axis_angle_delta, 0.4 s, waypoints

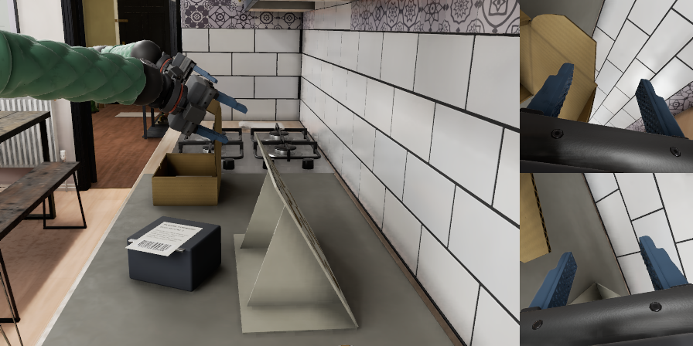R 820 -150 221, 83 34 -44, 51 -16 84, 68. L 747 203 242, 82 -37 -44, 52 14 84, 68. Base. Camera 827 -1185 414, 5 96 -28, 100 -5 1

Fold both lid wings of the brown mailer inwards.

right position: 0.1 0.0 0.0; rotation: 0.78 0.61 -0.15 0.1
left position: 5.6 3.0 -1.9; rotation: 0.22 0.06 0.97 0.5
base: 0.0 0.0 0.0
